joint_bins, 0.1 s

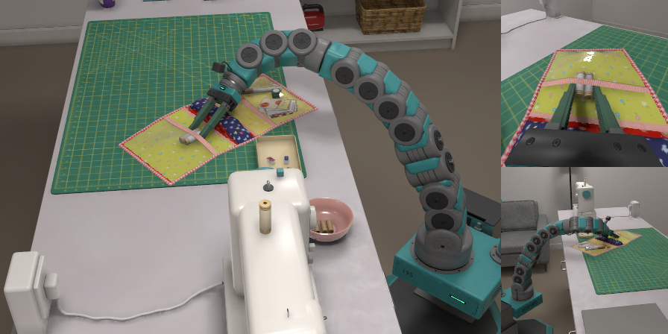R joints 69 10 2 12 53 27 121, 495 -518 922, 87 -2 -49, -10 -98 -14, 35. Torso joints 215. Camera 1549 587 1975, -59 -52 -61, -65 76 -2

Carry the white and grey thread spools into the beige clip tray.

128 127 127 129 127 126 123 86 128
